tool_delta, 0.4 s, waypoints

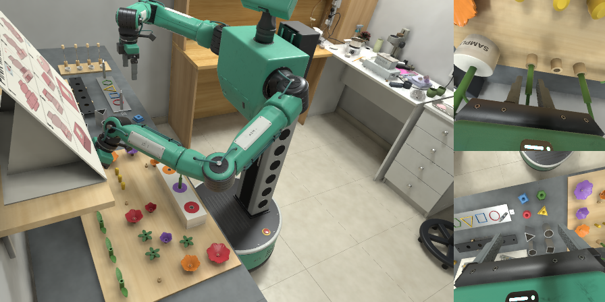R -303 655 1289, 0 100 0, 49 0 -87, 110. L -361 846 858, -50 82 -29, 49 -1 -87, 28. Base. Camera 922, 9 62 78, 99 -15 0

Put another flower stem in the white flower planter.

R500501500500500500500 L499500500501500500481 B500499500
